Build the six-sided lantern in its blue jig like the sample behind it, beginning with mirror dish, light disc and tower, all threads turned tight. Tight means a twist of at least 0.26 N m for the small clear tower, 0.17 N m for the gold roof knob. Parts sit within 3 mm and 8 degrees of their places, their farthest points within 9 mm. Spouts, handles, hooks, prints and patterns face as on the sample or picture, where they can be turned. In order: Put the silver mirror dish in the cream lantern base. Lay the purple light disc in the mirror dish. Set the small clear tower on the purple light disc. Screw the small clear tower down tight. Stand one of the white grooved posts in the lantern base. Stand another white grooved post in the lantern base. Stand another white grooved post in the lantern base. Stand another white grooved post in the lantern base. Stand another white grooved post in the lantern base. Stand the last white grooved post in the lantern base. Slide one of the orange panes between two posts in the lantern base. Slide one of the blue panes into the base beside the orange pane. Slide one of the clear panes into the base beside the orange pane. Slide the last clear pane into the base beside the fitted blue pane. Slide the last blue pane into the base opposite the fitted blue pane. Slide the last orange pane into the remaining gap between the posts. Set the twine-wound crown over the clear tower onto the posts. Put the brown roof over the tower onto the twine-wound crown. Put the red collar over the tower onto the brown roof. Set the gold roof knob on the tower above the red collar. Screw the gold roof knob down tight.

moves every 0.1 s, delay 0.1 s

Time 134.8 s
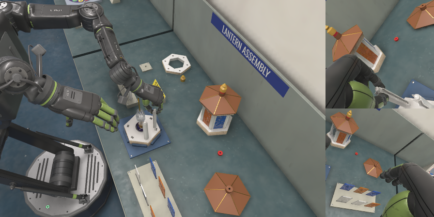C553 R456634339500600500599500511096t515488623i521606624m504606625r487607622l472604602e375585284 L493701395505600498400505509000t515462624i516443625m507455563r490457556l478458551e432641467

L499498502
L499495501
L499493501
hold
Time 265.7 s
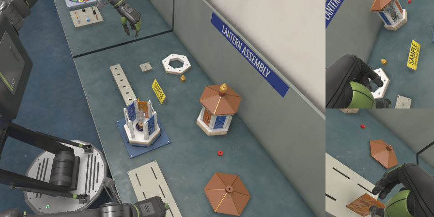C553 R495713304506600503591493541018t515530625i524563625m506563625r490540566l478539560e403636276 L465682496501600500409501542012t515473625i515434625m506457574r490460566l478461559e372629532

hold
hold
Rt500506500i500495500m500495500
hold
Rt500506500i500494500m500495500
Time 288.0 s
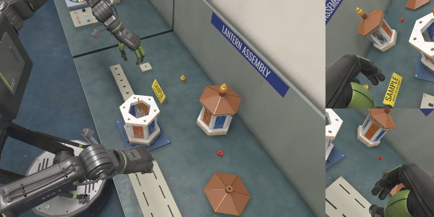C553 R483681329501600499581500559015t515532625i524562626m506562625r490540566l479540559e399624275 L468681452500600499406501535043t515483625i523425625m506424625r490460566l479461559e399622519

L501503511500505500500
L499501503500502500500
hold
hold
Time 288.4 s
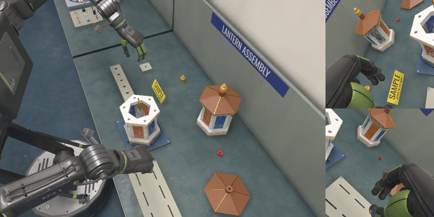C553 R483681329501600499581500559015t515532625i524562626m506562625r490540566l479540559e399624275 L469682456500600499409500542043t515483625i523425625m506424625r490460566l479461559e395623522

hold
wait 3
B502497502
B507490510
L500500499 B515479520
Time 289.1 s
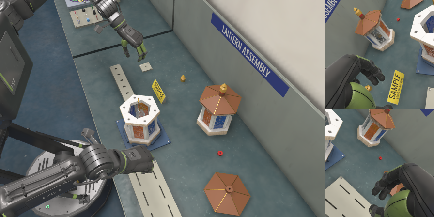C553 R483680329501600499580500559015t515532625i524562626m506562625r490540566l479540559e399624275 L469682456500600500409500541043t515483625i523425625m506424625r490460566l479461559e395623522

B522468529
L503500495501500501500 B529460536
B533455542
B536452546
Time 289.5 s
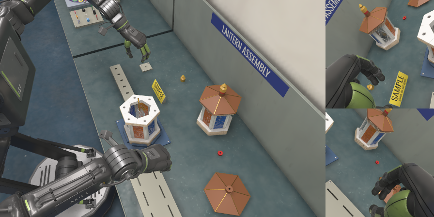C553 R498680329501600499575500566015t515532625i524562626m506562625r490540566l479540559e420624268 L474682454500600500406500534043t515483625i523425625m506424625r490460566l479461559e396623513

B536451547
B535453545
B531457541
B526464534
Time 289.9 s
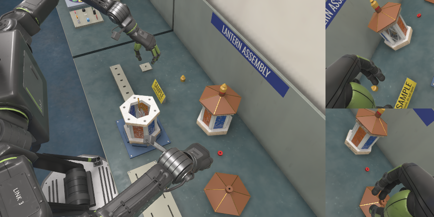C553 R527681331501600500565500576015t515532625i524562626m506562625r490540566l479540559e457624260 L485682452500600500402500520043t515483625i523425625m506424625r490460566l479461559e397623500

B520472526
B513482517
hold
hold
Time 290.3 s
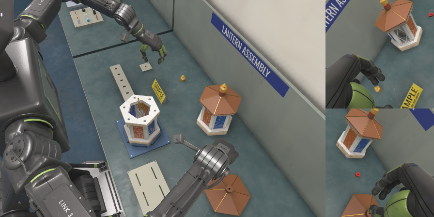C553 R543681334500600500559500581015t515532625i524562626m506562625r490540566l479540559e478624258 L491682451499600500401499512043t515483625i523425625m506424625r490460566l479461559e399623492

hold
hold
hold
hold
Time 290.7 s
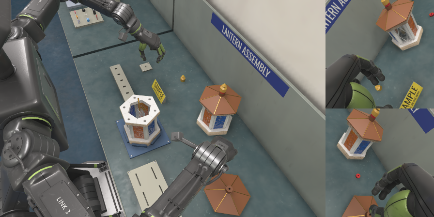C553 R541680335501600499558500581015t515532625i524562626m506562625r490540566l479540559e478624258 L489682452500600500401500512043t515483625i523425625m506424625r490460566l479461559e399623492

hold
hold
hold
R503500500500504500500t500494500i499505500m500505500
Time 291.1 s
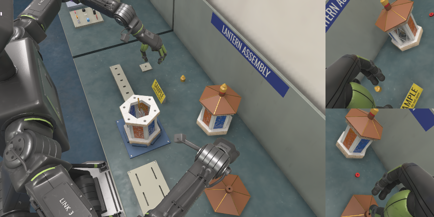C553 R542681334501600500559500581015t515532625i524562626m506562625r490540566l479540559e479624258 L491682451500600500401500512043t515483625i523425625m506424625r490460566l479461559e400623492

R510506498500509500500t500485500i499514500m500514500 L499499500
R517519496500512500500i500513500
R523531495500514500500
R525539494500515499500
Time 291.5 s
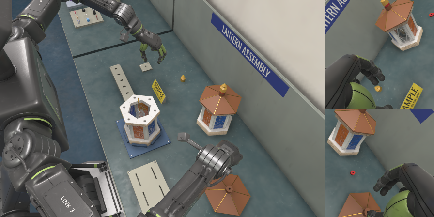C553 R547685334500600500567500574039t515520625i523574626m507574625r490540566l479540559e480625260 L490682451500600500401500512043t515483625i523425625m506424625r490460566l479461559e400623492

R525540494500516499500
R524540494500516499500
R522542495500515499500
R516543496500515499500
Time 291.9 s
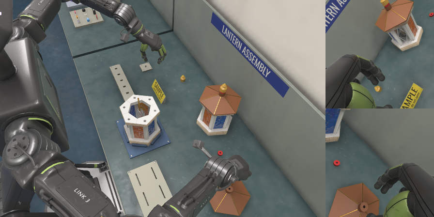C553 R558703331500600500583500556044t515517625i524576626m507576625r490540566l479540559e487628266 L490682451500600500401500512043t515483625i523425625m506424625r490460566l479461559e400623492

R510542497500514499500
R505533499500510499500
R501521500500505499500
R499509500
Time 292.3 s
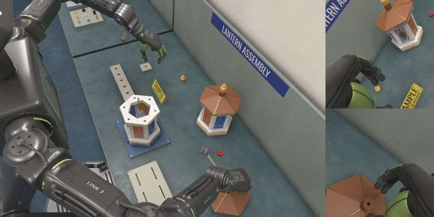C553 R564721330500600500592500539044t515517625i524576626m507576625r490540566l479540559e492635274 L490682451500600500401500512043t515483625i523425625m506424625r490460566l479461559e399623492

R498502500
hold
hold
hold
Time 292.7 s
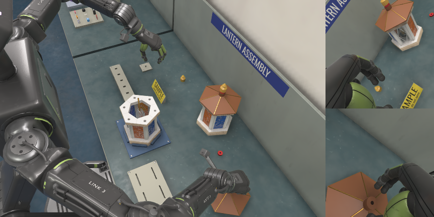C553 R564724330501600500593499538044t515517625i524576626m507576625r490540566l479540559e492637274 L490682451500600500401500512043t515483625i523425625m506424625r490460566l479461559e399623492

hold
R499498500
R500498499
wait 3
R499505500
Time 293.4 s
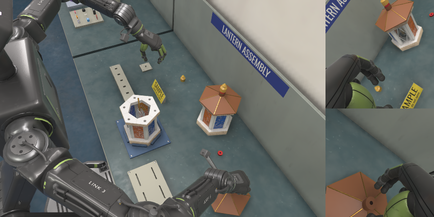C553 R564724330501600500593499538044t515517625i524576626m507576625r490540566l479540559e492637274 L490682451500600500401500512043t515483625i523425625m506424625r490460566l479461559e399623492

R499512500
R499515500
R499513500
R499507500
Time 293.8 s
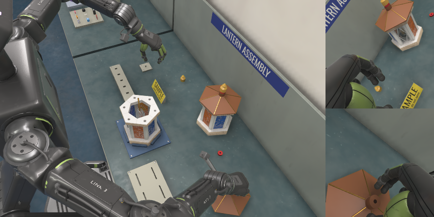C553 R564728330501600500593499538044t515517625i524576626m507576625r490540566l479540559e493639276 L490682451500600500401500512043t515483625i523425625m506424625r490460566l479461559e399623492

hold
hold
Rt500506500i500494500m500495500
hold
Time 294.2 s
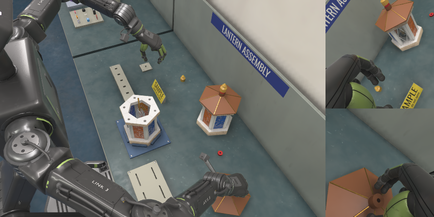C553 R564730330501600500593499538044t515517625i524576626m507576625r490540566l479540559e493641277 L490682451500600500401500512043t515483625i523425625m506424625r490460566l479461559e399623492

Rt500506500i500494500m500495500
Rt500505500i500494500m500495500
Rt500504500i500494500m500495500
Rt500505500i500494500m500495500
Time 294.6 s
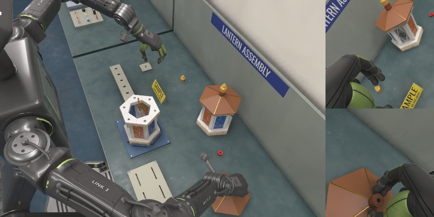C553 R564730330501600500593499538029t515525625i524567626m506569625r490540566l479540559e493641277 L490682451500600500401500512043t515483625i523425625m506424625r490460566l479461559e399623492

Rt500505500i500494500m500495500
Rt500505500i500494500m500495500
Rt500500499i500498499m500495500
Rt500504499i499496499m500499500
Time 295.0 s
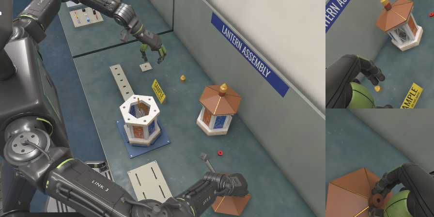C553 R564730330501600500593499538020t515528625i524562626m506563626r490540566l479540559e493641276 L490682451500600500401500512043t515483625i523425625m506424625r490460566l479461559e399623492

Rt501514497i498493498m500496498r500500498l500500498
Rt502522494i498490497m499493497r500500497
R499497500t501517495i499491497m499494497r500500497l501500497
R499488500r500500497
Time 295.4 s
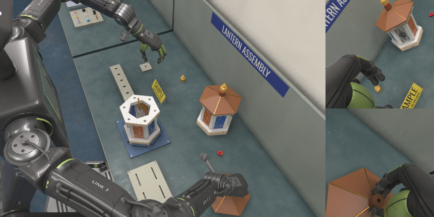C553 R564730330501600500593499538017t515530625i524562626m506562625r490540564l478540558e493641276 L490682451500600500401500512043t515483625i523425625m506424625r490460566l479461559e399623492

R499476501m500493497r500500497l501501498
R499462501t502516495i498491497r500500497l500500498
R497451500t503517495i498490497r500500497l500500498e494477489 Le501501500
R494445503t503519493i498489496m500491496l500500498e493475489
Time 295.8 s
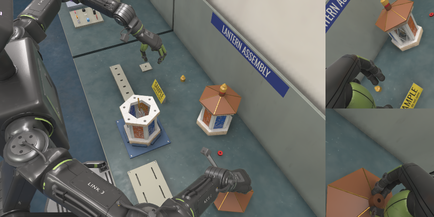C553 R564718330501600500593499537017t514530624i524561626m506563625r490540560l479540555e492636273 L490682451500600500401500512043t515483625i523425625m506424625r490460566l479461559e399623492

R491446507t503521493i497488496r500501497l500501498
R483451513i497488496l500501498
R474457520l500501498
R467465526r499501499
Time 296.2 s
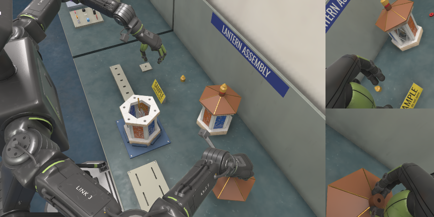C553 R559696334502600500593499538017t515530624i524561626m506562625r491541557l479541552e488627268 L490682451500600500401500512043t515483625i523425625m506424625r490460566l479461559e399623492

R462473529e500488503
R460478531e503486508
R459479532r500502499e505489510
R459479533500499501500e507489513
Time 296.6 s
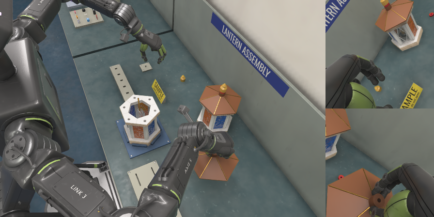C553 R542685347502600500593498537017t515530624i524561626m506562625r490542556l478541551e487622268 L490682451500600500401500512043t515483625i523425625m506424625r490460566l479461559e399624492

R459481532e508487516
R459480532e509485520
R459479532e510484525
R459480532e510482529
